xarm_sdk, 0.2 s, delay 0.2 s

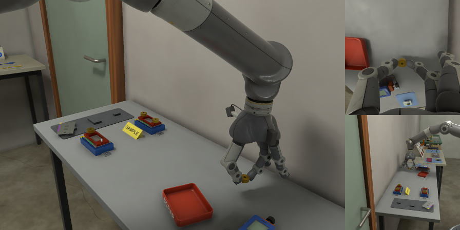R 788 -74 58, 0 0 -100, 100 -5 0, 19, tips 0 -23 175, 30 98 175, 0 19 177, -30 103 173. Camera 375 -474 457, 41 82 -41, 90 -43 4
arm.set_servo_cartesian([788.1, -74.2, 58.4, -179.9, 0.2, 87.3])
arm.set_gripper_position(109)
arm.move_thumb(0.0, -23.4, 175.3)
arm.move_index(30.3, 97.5, 175.3)
arm.move_middle(0.0, 19.4, 177.5)
arm.move_ring(-30.3, 102.9, 173.5)

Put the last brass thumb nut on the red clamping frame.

arm.set_servo_cartesian([762.9, -44.7, 86.6, -180.0, 0.1, 97.3])
arm.set_gripper_position(28)
arm.move_thumb(0.0, -17.0, 173.8)
arm.move_index(30.3, 95.5, 176.3)
arm.move_middle(0.0, 9.8, 173.6)
arm.move_ring(-30.3, 107.9, 170.0)
